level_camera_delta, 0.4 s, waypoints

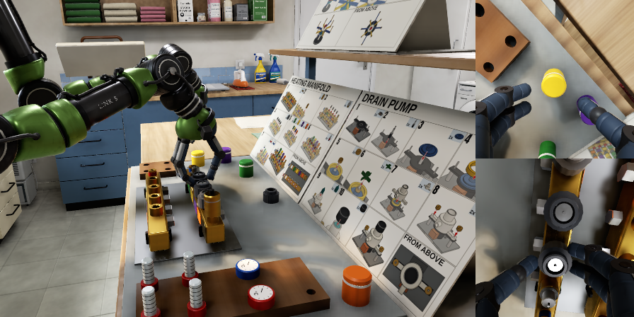R -93 286 797, 0 100 0, -89 0 -46, 33, tips 0 -28 145, 12 23 147, -12 23 147. L -130 269 1116, 0 100 0, 58 0 82, 54, tips 0 36 145, 12 -35 146, -12 -35 146. Base. Camera 377, -1 30 95, 100 2 0

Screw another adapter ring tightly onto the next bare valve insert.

R501501499500609500480t500524492i500482494m500482494 L500500500500500500501t500500500i500500500m500500500 B500500500
